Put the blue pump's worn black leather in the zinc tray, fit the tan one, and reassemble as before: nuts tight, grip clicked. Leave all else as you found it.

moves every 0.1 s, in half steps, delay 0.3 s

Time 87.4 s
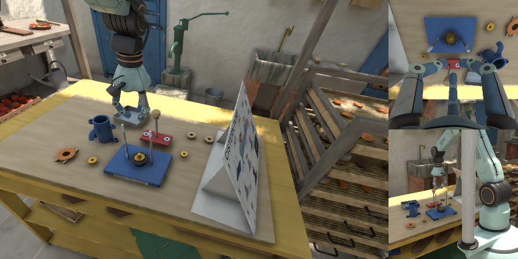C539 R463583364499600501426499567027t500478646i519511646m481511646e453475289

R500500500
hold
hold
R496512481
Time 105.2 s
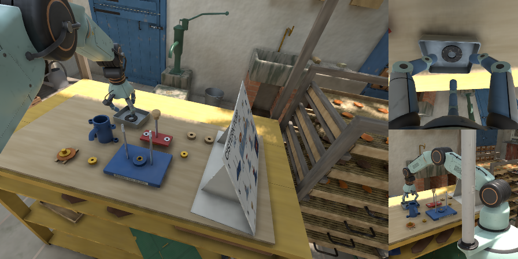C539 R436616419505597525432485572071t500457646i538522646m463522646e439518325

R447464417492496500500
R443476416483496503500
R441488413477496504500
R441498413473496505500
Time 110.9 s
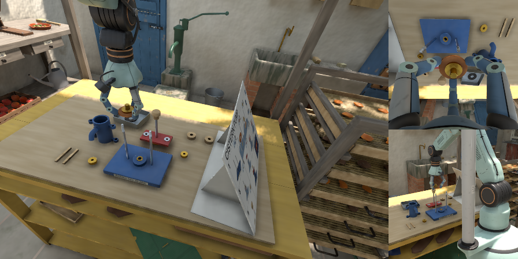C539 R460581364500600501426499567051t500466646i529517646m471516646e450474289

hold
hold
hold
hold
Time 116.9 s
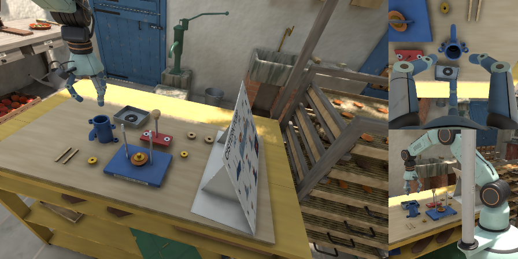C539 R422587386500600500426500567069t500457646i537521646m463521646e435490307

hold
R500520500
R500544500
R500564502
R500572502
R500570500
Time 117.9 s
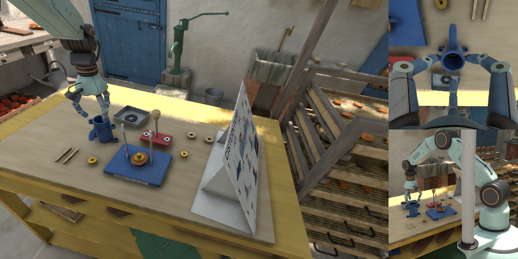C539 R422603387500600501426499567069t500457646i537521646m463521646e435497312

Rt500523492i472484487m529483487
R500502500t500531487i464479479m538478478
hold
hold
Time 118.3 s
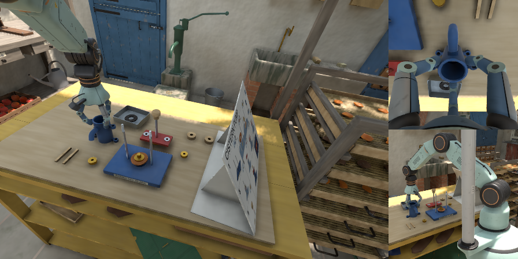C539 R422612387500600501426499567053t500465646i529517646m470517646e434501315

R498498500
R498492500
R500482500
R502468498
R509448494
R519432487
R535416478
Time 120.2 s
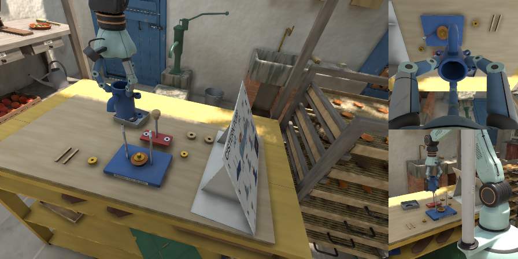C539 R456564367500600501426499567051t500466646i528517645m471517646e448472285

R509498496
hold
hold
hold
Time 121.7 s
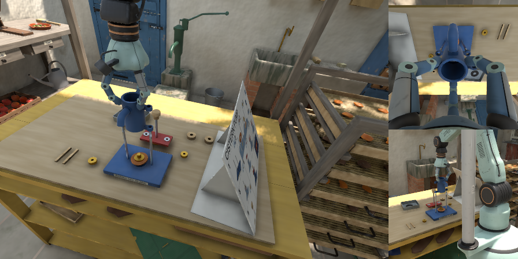C539 R464567356500600500427500568051t500466646i528517645m471517646e451469278

R500526500
R500540500
R500550500
R500552500
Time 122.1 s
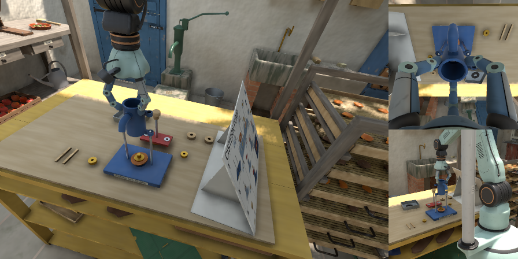C539 R465572356500600500427500568051t500466646i528517645m471517646e451469280

R498552498
R498552498
R500550500
R500550500
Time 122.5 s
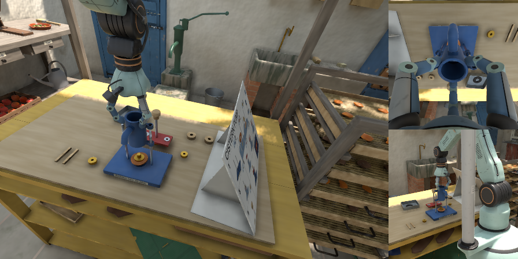C539 R465582357500600500427500568051t500466646i528517645m471517646e452472285

R500544498
R500534498
R500524498
R498520500t500522491i472484486m528484486
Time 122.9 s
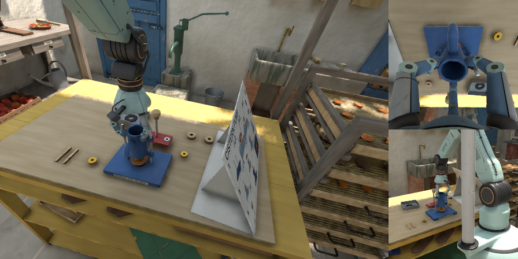C539 R464596357500600500427500568051t500466646i529517645m471517646e453476291

R500508500t500508498i490494497m510494497
Rt500499500i501500500m499500500
Rt500497500i502502500m498501500
Rt500495500i504502500m496502500
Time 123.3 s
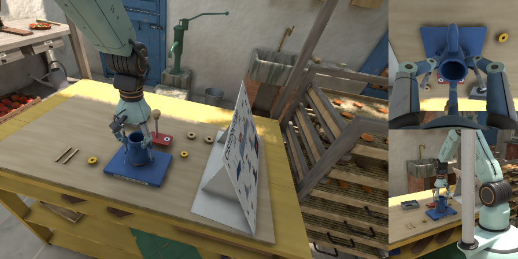C539 R464603357500600500427500568052t500466646i529516645m471517646e454479295

Rt500494500i506503500m495503500
Rt500496501
Ri503502501
hold
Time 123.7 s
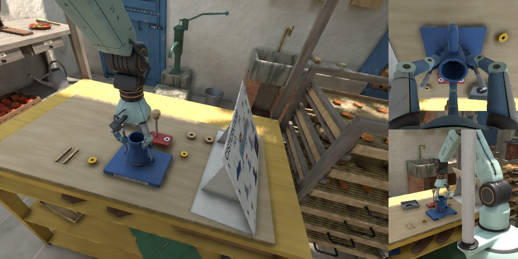C539 R465602357500600500427500568060t500461646i532519646m467519646e454479295

hold
R500472500
R500442500
R498424498m500500501
R500424502t500506500i495497500m504497501
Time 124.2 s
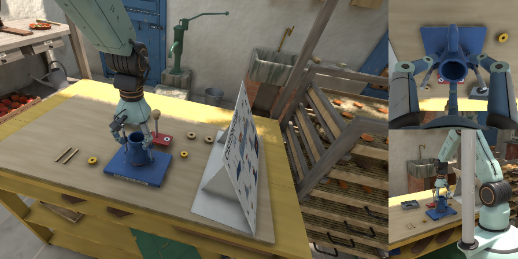C539 R465602357500600500427500568068t500458647i537521647m464521646e454479295

R505434515t500512500i490494500m510494500
R510454530t500504499i495497499m505497499
R519474561t500514496i482489494m518490494
R526488586t500504499i495497499m504498499
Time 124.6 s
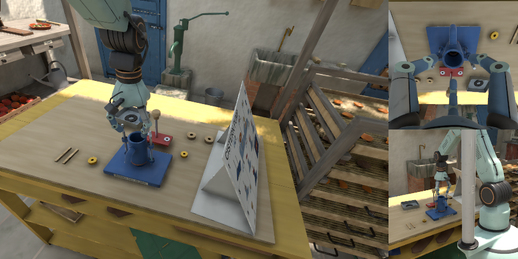C539 R464587357500600501427500568066t500460647i535520647m465521647e453474287

R530498599t500514496i484491494m516491494
R528502597502500500500t500496502i503502503m496502503
R524502578t500495502i506504503
R518502556m492505504
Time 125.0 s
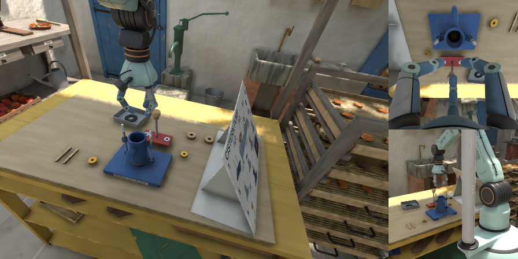C539 R468580369500600500427500568035t500473644i521512644m479512644e454478293

R510500532t500498501
R504500513
hold
hold
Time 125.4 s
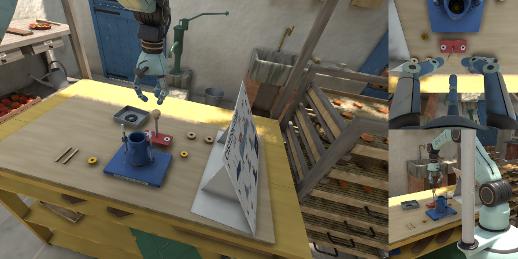C539 R474580386500600500427500568041t500470646i524514646m476514646e458490306

R500500500
hold
hold
R500520500
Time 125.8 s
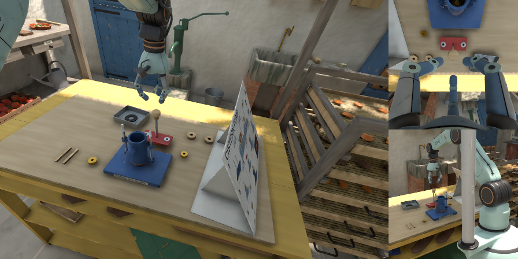C539 R474580388500600500427500568044t500470647i526515647m475515647e458491307

R500542500
R500556500
R500558502500502500500t500506500i495497500m505497500
R498552500t500511500i491494500
R498540500t500505500i496497500m505497500
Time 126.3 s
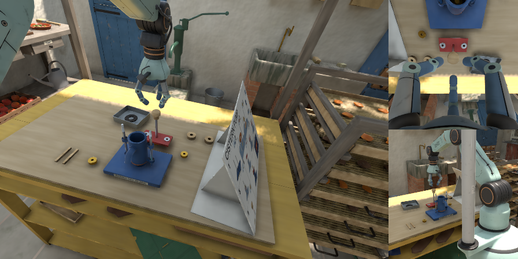C539 R474587388500600501427500568044t500470647i526515647m475515647e458492308

R500520500t500505500i495497500m505497500
R500506500t500501499i498499499m502499499
Rt500511495i486492493m513492493
R500502500t500516493i481489489m519488489
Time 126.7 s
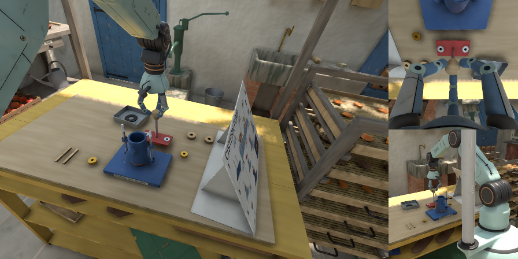C539 R474597388500600500427500569030t500478647i520511647m479512647e459496311

Rt500519491i478488487m523486486
Rt500521489i475486484m526484483
Rt500523488i474485482m528483481
R500496500
R500492500i474485482
R500480500t500524487i472484480m529482479
R498464498t500526484i469482476m532480475
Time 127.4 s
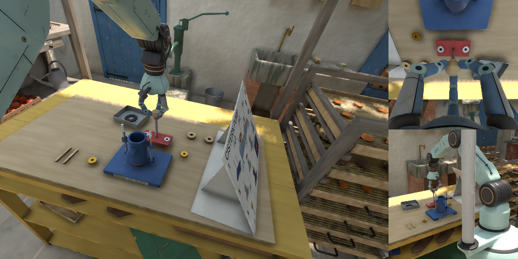C539 R474597388500600500427500569024t500481646i516509645m482511646e459496311

R498442491t500529482i466481472m535478471
R494424480t500530481i465480471m536478470
R490404468
R486398457i466480471
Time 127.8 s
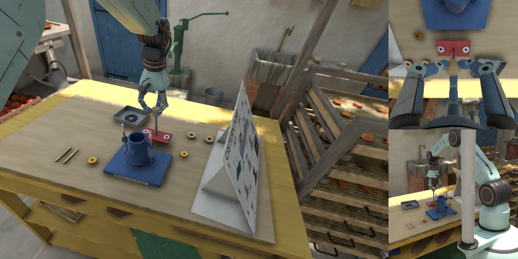C539 R474593388500600500427500569023t500481645i516509645m482511646e458495310

R485396452
R483398450
R483406450498498500500
R485416452
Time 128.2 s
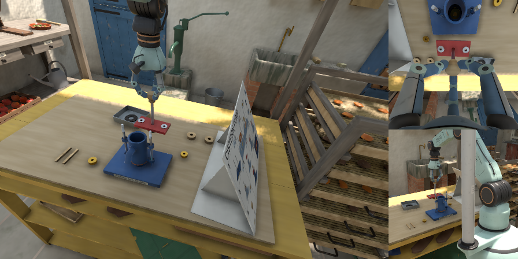C539 R472575382500600501427499569023t500481645i515509645m482511646e456484300

R484442454500498502500
R485470459
R491488474
R496494491498500500500
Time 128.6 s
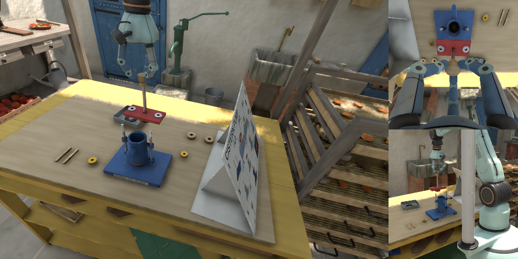C539 R468554370500600501427499568023t500481645i515509645m482511646e453474287

hold
hold
R500494498
hold
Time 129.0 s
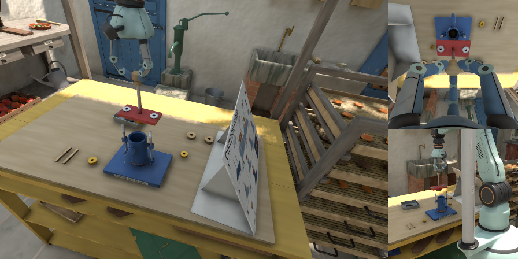C539 R466552365500600501426499568023t500481645i515509645m482511646e452470281

hold
hold
hold
hold
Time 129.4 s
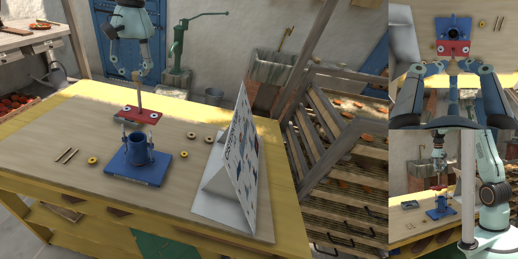C539 R466552365500600500426500568023t500481645i515509645m482511646e452470281

R496502477500498500500
R492508456500494500500
R491510453
R492510468500498500500
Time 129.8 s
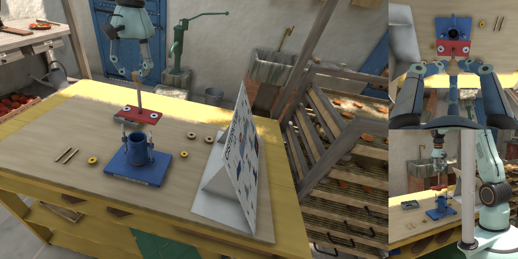C539 R466552365500600500426500568023t500481645i515509645m482511646e452470281

R496510487500498500500
R501512496
R500512500
R500510500
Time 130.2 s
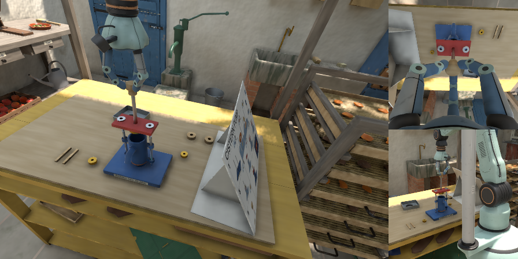C539 R465556356500600501424499565023t500481645i515509645m482511646e450467275

R500506498
R500504498
R500504500
R500506500
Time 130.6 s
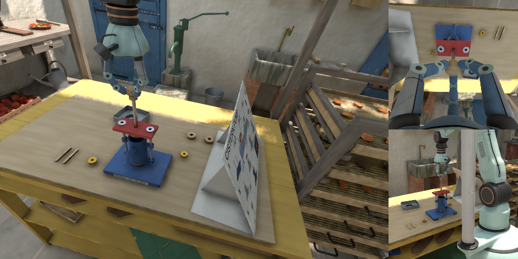C539 R465560356500600500424500565023t500481645i515509645m482511646e451467275

R498506500
R498508498
R500510498
R500512500
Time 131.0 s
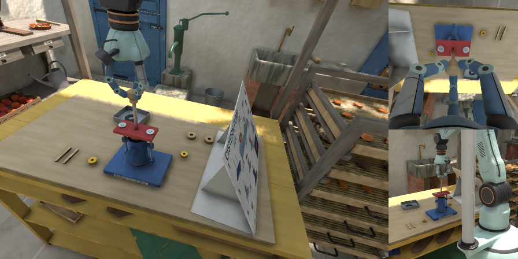C539 R465562357500600500424500565023t500481645i515509645m482511646e451468276

R500518500i466481472m536477470
R500524498
R500532498
R500542498
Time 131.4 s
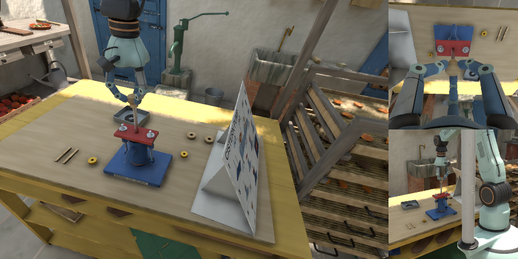C539 R465565356500600500424500565023t500481645i515509645m482511646e451468277

R500550500
R500546500t500523487i473484481m530482479
R500526500t500508496i490494495m511493495
Rt500499500i501500500m499500500
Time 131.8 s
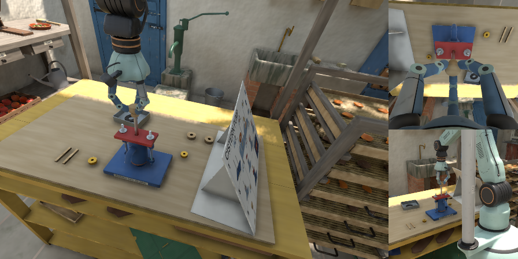C539 R465574356500600500424500565023t500481645i515510645m481511646e451470280

Rt500497500i502502500m497501500
R500500500t500496500i504502500m496502500
Rt500493500i507504500m495503500
Rt500494501i508504501
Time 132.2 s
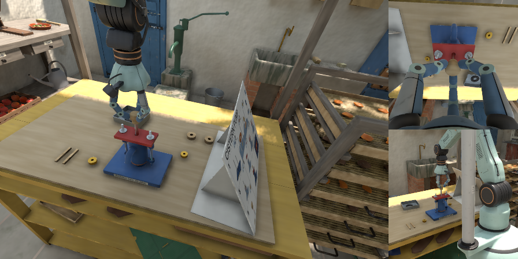C539 R465579356500600501424500565027t500479646i517510646m480512646e452471283

Rm498501500
Ri502501500
hold
Ri500499500
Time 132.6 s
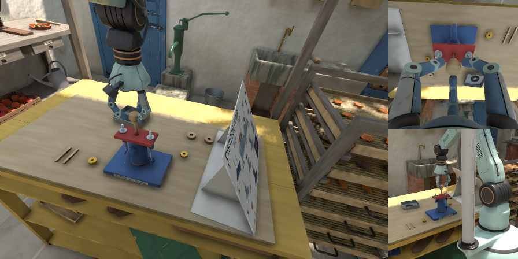C539 R465579356500600501424500565041t500472646i524514646m475514646e452471283

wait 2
R500478500t500503499i498499499m503499499
R498460500t500508498i491496497m509495497
R494464499500504500500t500503499i496499499m503498499
R486478499500508500500t500497501i502501501m498501501
R471486501500516500500i504502502
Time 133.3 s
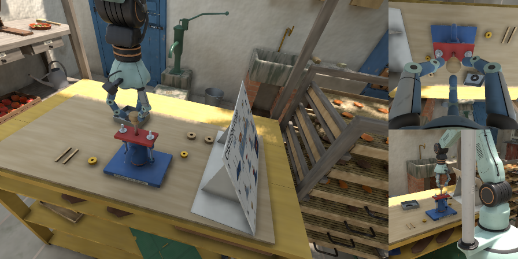C539 R465577356500600500424500565041t500472646i525514646m475514646e452471282

R459492500500522500500
R449508499500528500500
R445526500500532500500
R443548501500534500500
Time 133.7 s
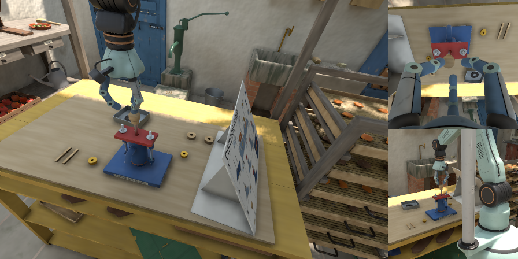C539 R460571356500600501430499572038t500473646i523514646m477513646e450469279

R441566499500534500500
R443576499500532500500
R443580499500532502500
R443580499502532502500
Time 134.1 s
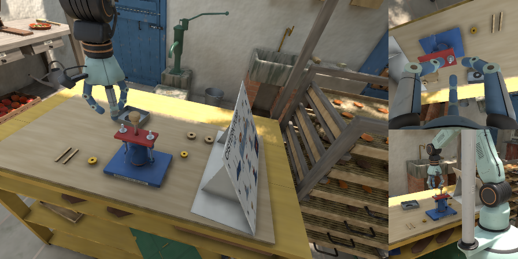C539 R448579356500600501450500587039t500472647i524514646m476514646e447470281

R443582497502532500500
R445578500502530500500
R451572499500528500500
R460560498500524500500
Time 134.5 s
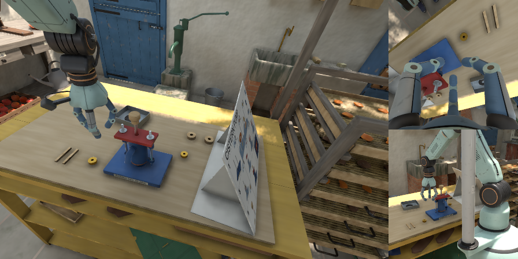C539 R435597356500600500473500596039t500472647i524514646m476514646e442475290

R471542501502516502500
R484522499502508502500
R494508499500504500500
hold
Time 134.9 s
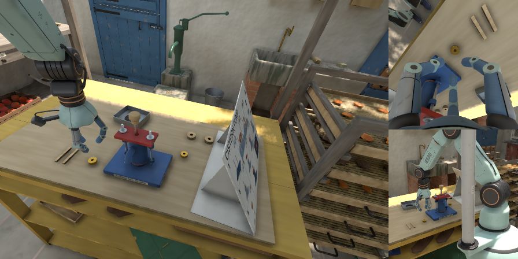C539 R425611356500600500493500600039t500472647i524514646m476514646e436482299

hold
hold
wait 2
R500522500
R500546500
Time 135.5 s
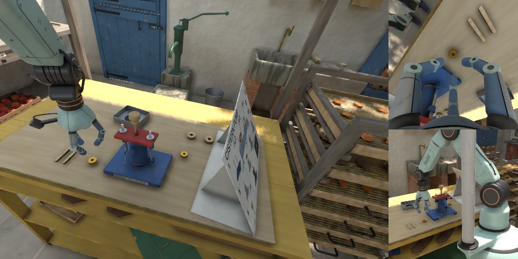C539 R423613356500600500495500600039t500472647i524514646m476514646e435484301

R500562500
R498564500t500506500i495497500m504498500
R498556498t500503500i498499500m502499500
R500544498t500509497i489494496m511494496
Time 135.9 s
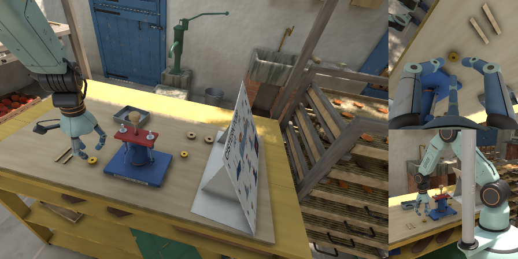C539 R423620356500600500495500600039t500472647i524514646m476514646e435487304

R502524500t500505500i496498500m503498500
Rm499500501
Rt500503499i495497498m504497499
Rt500511494i484491491m515491492
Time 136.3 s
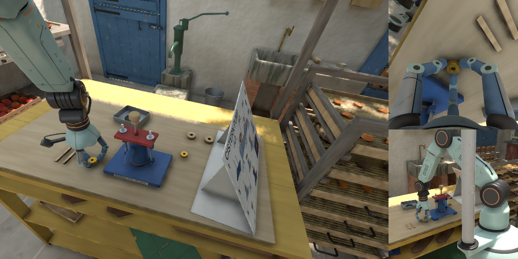C539 R423631356500600500495500600026t500479645i518510645m482511645e433494310

Rt500518490i476486484m524486485
Rt500518490m523488486
Rt500517491i479487486
R498496500
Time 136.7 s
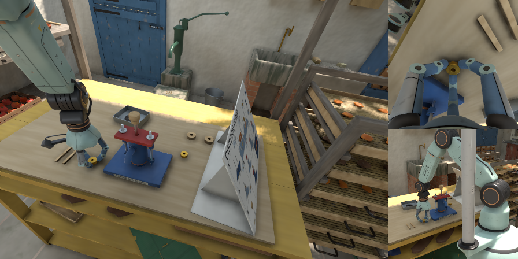C539 R423632356500600500495500600023t500480645i516510645m482510645e433495311

R498492500i479486486
R500484500
R502474500
R508456501
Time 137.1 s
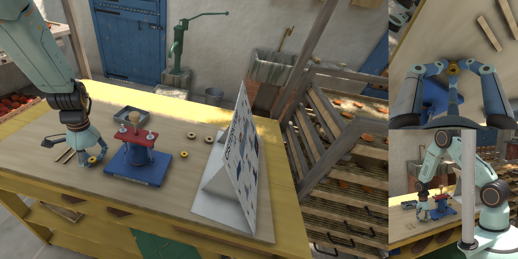C539 R423631356500600500495500600023t500481645i516510645m482510645e433495311

R516436501
R528420503500502500500
R536410505500504500500
R541408508500504500500
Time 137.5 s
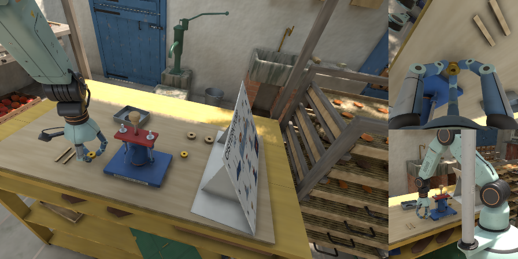C539 R424623356500600501495499600023t500481645i516510645m482510645e434491307

R543408508498504500500
R548410507498504500500
R547416509500504500500
R543428508500504500500
